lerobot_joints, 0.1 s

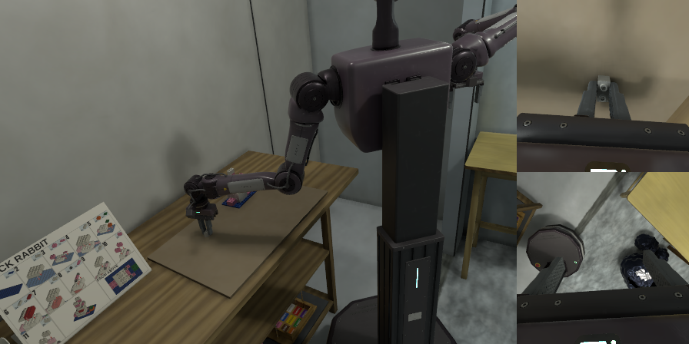R joints 0 113 -14 107 -70 18 108, 369 -490 299, 0 0 -100, 0 -100 0, 110. L joints 5 13 67 74 -6 -88 -89, 248 642 31, 0 1 -100, 47 88 1, 16. Torso joints 856. Base. Camera -957 487 864, 89 -6 -46, -15 -98 -15
{"right_j1.pos": -0.2, "right_j2.pos": 112.7, "right_j3.pos": -13.8, "right_j4.pos": 107.3, "right_j5.pos": -69.8, "right_j6.pos": 17.7, "right_j7.pos": 107.8, "right_grip.pos": 100, "left_j1.pos": 5.1, "left_j2.pos": 13.0, "left_j3.pos": 67.3, "left_j4.pos": 74.4, "left_j5.pos": -6.4, "left_j6.pos": -88.0, "left_j7.pos": -89.4, "left_grip.pos": 15, "t1.pos": 856.2, "forward.pos": 0.0, "left.pos": 0.0, "turn_left.pos": 0.0}

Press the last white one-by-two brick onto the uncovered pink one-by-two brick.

{"right_j1.pos": -0.2, "right_j2.pos": 112.7, "right_j3.pos": -13.8, "right_j4.pos": 107.3, "right_j5.pos": -69.8, "right_j6.pos": 17.6, "right_j7.pos": 107.8, "right_grip.pos": 100, "left_j1.pos": 5.1, "left_j2.pos": 13.1, "left_j3.pos": 67.3, "left_j4.pos": 74.2, "left_j5.pos": -6.5, "left_j6.pos": -87.8, "left_j7.pos": -89.4, "left_grip.pos": 6, "t1.pos": 856.1, "forward.pos": 0.1, "left.pos": 0.0, "turn_left.pos": 0.0}
